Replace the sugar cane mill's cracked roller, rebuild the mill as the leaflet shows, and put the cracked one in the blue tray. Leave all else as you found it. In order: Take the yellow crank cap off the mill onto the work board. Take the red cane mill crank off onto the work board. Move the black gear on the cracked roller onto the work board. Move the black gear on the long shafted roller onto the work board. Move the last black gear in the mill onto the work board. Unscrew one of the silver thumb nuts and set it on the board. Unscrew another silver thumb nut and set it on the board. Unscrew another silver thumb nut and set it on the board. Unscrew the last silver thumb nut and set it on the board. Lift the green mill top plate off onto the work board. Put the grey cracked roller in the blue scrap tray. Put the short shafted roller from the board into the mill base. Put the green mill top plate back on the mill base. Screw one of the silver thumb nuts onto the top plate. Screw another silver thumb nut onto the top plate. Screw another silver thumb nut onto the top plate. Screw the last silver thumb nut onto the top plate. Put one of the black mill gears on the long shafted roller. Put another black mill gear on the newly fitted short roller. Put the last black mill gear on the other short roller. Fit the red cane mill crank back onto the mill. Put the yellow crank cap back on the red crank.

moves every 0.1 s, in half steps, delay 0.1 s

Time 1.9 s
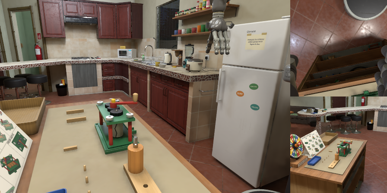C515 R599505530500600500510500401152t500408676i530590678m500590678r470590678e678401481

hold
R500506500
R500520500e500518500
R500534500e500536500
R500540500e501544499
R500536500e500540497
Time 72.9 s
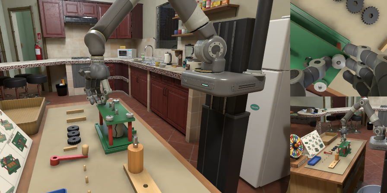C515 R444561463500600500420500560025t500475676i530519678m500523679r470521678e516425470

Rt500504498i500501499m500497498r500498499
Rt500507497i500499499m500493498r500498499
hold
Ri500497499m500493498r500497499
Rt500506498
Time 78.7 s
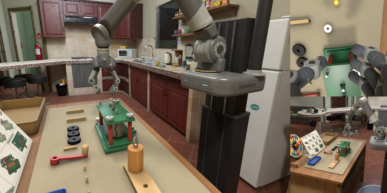C515 R449553479500600499599500517044t500465676i530532678m500532678r470532677e523423455

R555500467500556497500
R534500480500536497500
R517500491500518500500
hold
hold
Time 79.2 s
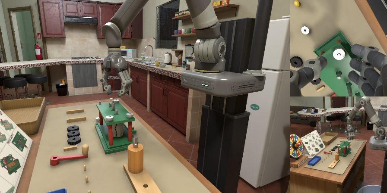C515 R462553471500600500596500471044t500465676i530532678m500532678r470532677e534419449

hold
R497524500e481518479
R499544499e467530465
R499546499e470526474
R499536501500500500500t500503500i500497500m500497500r500497500e477518489
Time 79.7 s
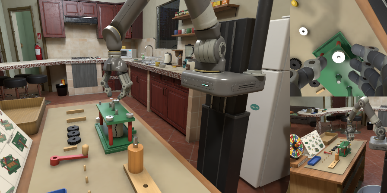C515 R462557471500600500596500471044t500465676i530532678m500532678r470532677e530422445

R500520503t500506499r500498500
Rt500502500
Rt500508498i500496499m500496499r500497499
Rt500515495i500492498m500492498r500492498
Rt500522492i500488497m500488497r500488497
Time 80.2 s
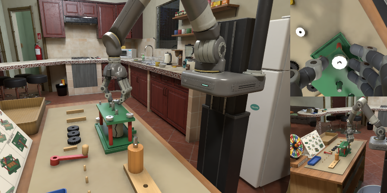C515 R461562471500600500596500471037t500469675i530529678m500529678r470530677e527424444

R499500501t500502502i500496501m500496501r500496501
Rt500494503i500498502m500502501r500497502
Rt500503500i500501501m500495499r500502501
Rt500516494i500494498m500490497r500495498
Rt500524490i500490496m500486496r500491497
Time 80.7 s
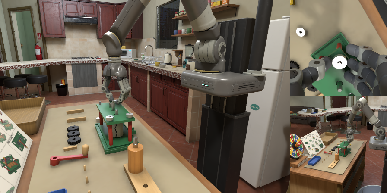C515 R461562471500600500596500471028t500475675i530522678m500526678r470522677e527424444

R500500500500492500500i500492497r500492497
R503500500500482500500t500522491i500492498m500482495r500491498
R504500499500466500500m500480494
R504500499500450500500i500496499m500479494
R506502500500430497500t500519492i500497499m500477493r500497499
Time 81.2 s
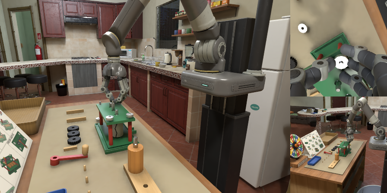C515 R460562471500600500599500485021t500483673i530511674m500527678r470512674e527424446

R507502501500414497500i500497500m500476493
R507504501500406500500t500517493m500476492r500498500
R504508501500404500500t500513495m500481494
R503508503501404499500t500514494i500498499m500481494r500498500
R503508503501404499500t500515494m500480494r500498500
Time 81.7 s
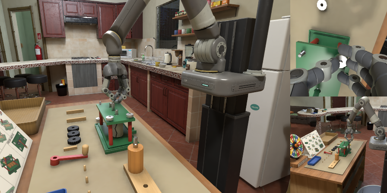C515 R461561470499600500580501559012t500490670i530507674m500525678r470509673e527421454

R503508503501404499500t500513495i500499500m500480494r500499500
R501508504501404499500t500511496i500501501m500481495r500501501
R501508504501404499500t500509497i500502502m500482495r500502501
R500510506501406499500t500506499i500503502m500484496r500503502
R500510506500404500500t500503500i500504502m500486496r500505502
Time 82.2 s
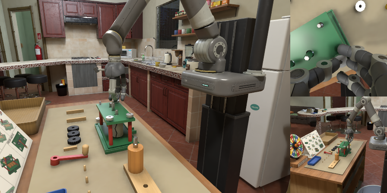C515 R462561470500600500503500600011t500490671i530507674m500525679r470508674e528419462

R499510504500404500500t500500501i500505502m500488497r500505502
R499510504501404499500t500498502i500505502m500490498r500505502e491502533
R497512503501412499500t500498501i500503501m500494498r500503501
R499512501500444500500t500501500i500499500m500498500r500499500
Rt500501500i500498499m500502500r500498499
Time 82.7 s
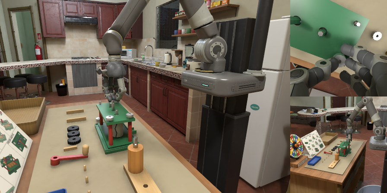C515 R462561471501600500425501567012t500488673i530513677m500523679r470514677e527418470

R500512500501496501500t500499500i500499499m500504500r500499499
Rt500497500i500502499m500504500r500502499
Rt500495501i500504500m500505500r500504500
Rt500481503i500516501m500510499r500514501
Rt500473505i500518502m500508499r500516502
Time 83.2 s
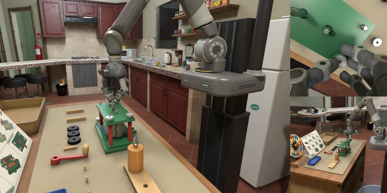C515 R462561471500600500420500560016t500488671i530513675m500528680r470514675e527418471

Rt500469505i500516502m500503499r500514502
Rt500468505r500509501
Rt500486503
Rt500502501
R499498501t500508500i500501500
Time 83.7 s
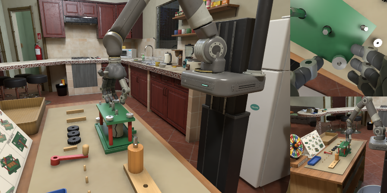C515 R462562471500600500420500560054t500456676i530531678m500533679r470531678e526418471

hold
Rt500505499
Rt500503500
hold
Rt500501500
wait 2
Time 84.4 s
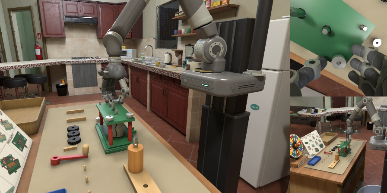C515 R462562471500600500420500560045t500465676i530532678m500533679r470532678e526418471

R496500524
R491500547
R484502551
R478502540
R468500525
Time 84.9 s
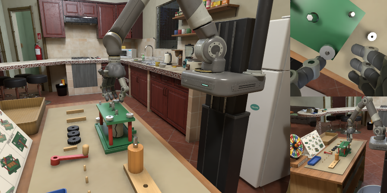C515 R460562479500600500420500560047t500463676i530532678m500533679r470532678e525419474

R458500512t500504499
R455500495
R459500477
R471500461t500502500
R487500456
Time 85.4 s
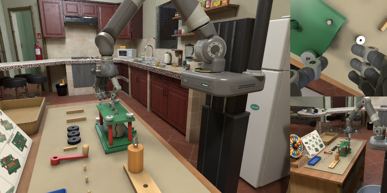C515 R450562480500600500419500559042t500468675i530532678m500533679r470532678e519422474

R504500456t500498501
R518500459t500496501
R532500470
R542500485t500494501
R545502502t500493502
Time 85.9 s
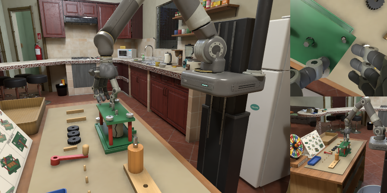C515 R453562470500600500420500560040t500470675i530532678m500533679r470532678e521422470

R544502520t500493502
R530502535t500496501
R513500541
R496500538
R482500536t500502499
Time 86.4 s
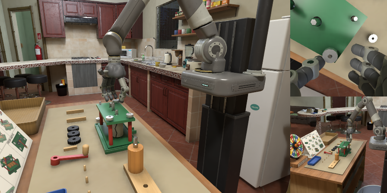C515 R460562477500600500420500560049t500461677i530532678m500533679r470532678e526419473

R469500526t500504499
R459500513t500505499
R456500494t500506499
R459500477t500506499
R470500459
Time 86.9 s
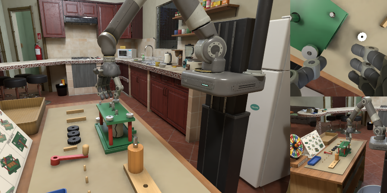C515 R452562482500600500419500559044t500466676i530532678m500533679r470532678e521422475

R487500454t500501500
R505500455
R519500460t500497501
R532500473t500496501
R542500485t500494501
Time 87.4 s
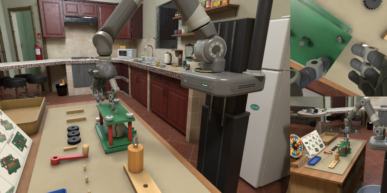C515 R451562471500600500420500559039t500471675i530532678m500533679r470532678e520422470

R545502502t500493502
R544502520t500493502
R530502535t500496501
R513500541
R496500541
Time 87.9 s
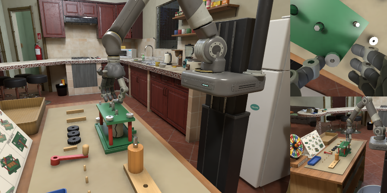C515 R460562475500600500420500560048t500462677i530532678m500533679r470532678e525419471

R482500536t500502499
R469500526t500504499
R459500513t500505499
R455498495t500506499
R459498477t500506499
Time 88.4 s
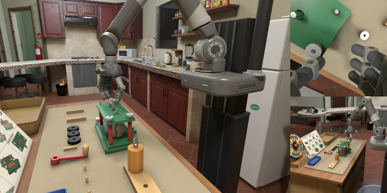C515 R454562483501600500419500559048t500462676i530532678m500533679r470532678e522421475

R470500459
R488502455t500501500
R504500456
R519500463t500497501
R532500473t500496501
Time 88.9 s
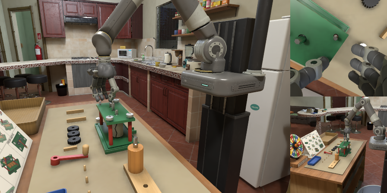C515 R449562473500600500420500559040t500470675i530532678m500533679r470532678e519423471

R541500487t500495501
R544500504t500494501
R541500518t500494501
R526500519
hold
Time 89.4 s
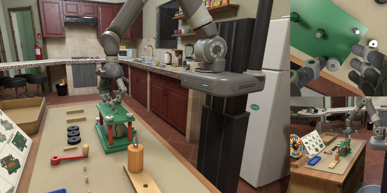C515 R459562472500600500420500560047t500463676i530532678m500533679r470532678e525419470

hold
Rt500501500
R500500503
R503500517t500502500
R506500534
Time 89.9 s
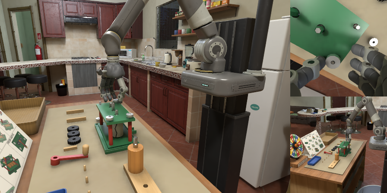C515 R460562473500600500420500560047t500463676i530532678m500533679r470532678e525419471

R498500540t500503500
R482498538t500504499
R466500526t500505499
R459500513t500505499
R456498494t500506499
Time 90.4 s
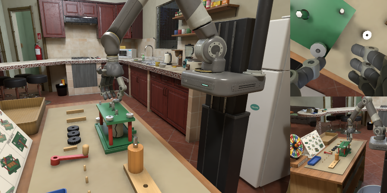C515 R456562482500600500419500559047t500463676i530532678m500533679r470532678e524420474

R459500477
R473500465
R487500459t500499500
R504500459
R519500463t500497500
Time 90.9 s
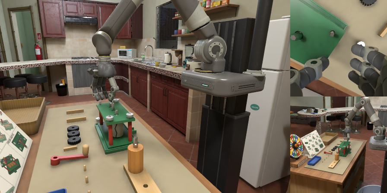C515 R449561475500600500420500560041t500469675i530532678m500533679r470532678e519423471

R532500475t500496501
R541500487t500494501
R544500504
R541502518t500494501
R531502514t500496501
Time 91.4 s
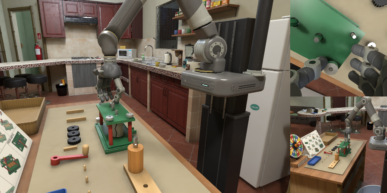C515 R458561471500600500420500560045t500465676i530532678m500533679r470532678e524420469

R518500498i500497500m500496499r500497500
R511500491t500503499i500499500m500498499r500499500
R507500493t500507499i500498500m500496499r500498500
Rt500501499i500501500m500500501r500501500
Rt500503499i500498500m500498500r500499500
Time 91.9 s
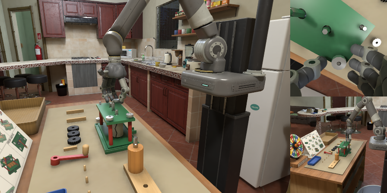C515 R462562471500600500420500560040t500466675i530531678m500530678r470531678e527418470

R500500500t500502500i500497500m500498500r500498500
Rt500511501i500489501m500489500r500489501
Ri500489500m500488500
Rt500511500i500494500r500489500
Rt500505500i500495500m500500499
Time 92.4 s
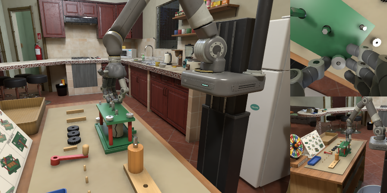C515 R462562471500600500420500560025t500474676i530521678m500522679r470522679e527418470

Rt500502499i500499500m500498499r500499500
Rt500505498i500498499m500495498r500500499
Rt500507497i500497499m500492498r500499499
Ri500497499
Rt500508497i500497499m500491498r500497499
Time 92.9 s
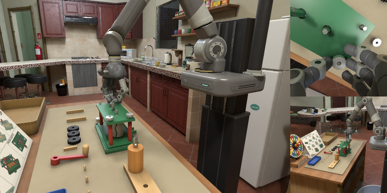C515 R462562471500600500420500560023t500477676i530518677m500523678r470518677e527418470

Rt500507498
hold
hold
R500500500500458500500
R500498500500414500500e499498530
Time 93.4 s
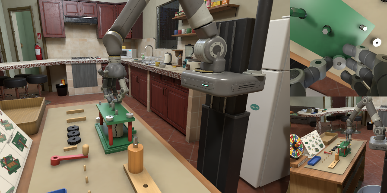C515 R462562471500600500417500556023t500477675i530516677m500523679r470516677e527418469

R500498503500400500500
R500498503500408500500
R500494500500442500500
R499486499
R499472501
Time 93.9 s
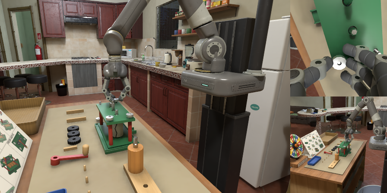C515 R462560471500600500401500487023t500477675i530516677m500524679r470516677e527418476

R497462506500506500500i500499500m500490497
R490468524500534500500
R484482543499566499500
R477494558499586499500
R474500564500594500500
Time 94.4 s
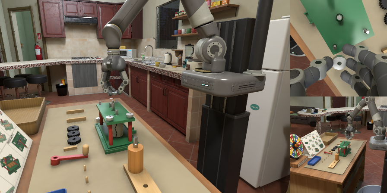C515 R459553477500600500402500521023t500477675i530515677m500524679r470516677e531416476

R476504563500598500500
R478512557500596500500
R481530551501582499500
R484548546503564500500
R488574530501536501500
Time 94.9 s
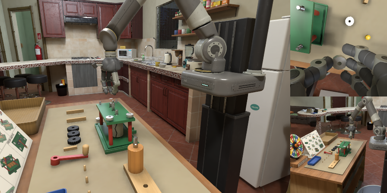C515 R453558493501600500451501587023t500477675i530515677m500524679r470516677e523420476

R495594514
R499604504
R500602500
R501586499m500489496
R501568499
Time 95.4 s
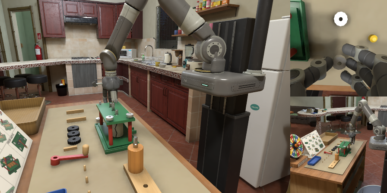C515 R452584496501600500461501592023t500477675i530515677m500524679r470516677e507433478

R501546499
R501530499t500505499m500492498e486516512
R501514499t500502499m500497499
R501504501t500499500i500501500m500501500r500501500
Rt500498500i500503500m500502500r500503500
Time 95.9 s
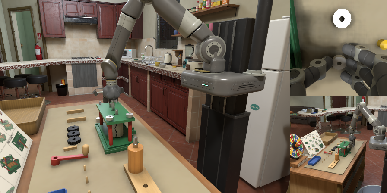C515 R452594496500600500460500592024t500477676i530515677m500524679r470516677e500440480

Rt500497500i500504500m500504500r500504500
Rt500496500i500505500m500505500r500505500
Rt500490500i500513501m500510500r500512501
Rt500492500i500512501m500507499r500511501
Ri500510501m500504499r500509501
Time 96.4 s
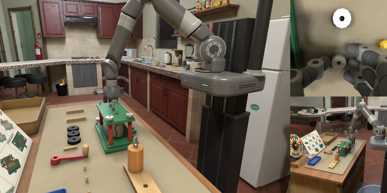C515 R452594496500600500460500592038t500470676i530524677m500531679r470524677e500440480

Rt500498500m500499500r500505501
Rm500499500
Rm500499500
Ri500501500
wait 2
R500478500t500499500i500501500m500501500r500501500
R500452500500498500500i500501500
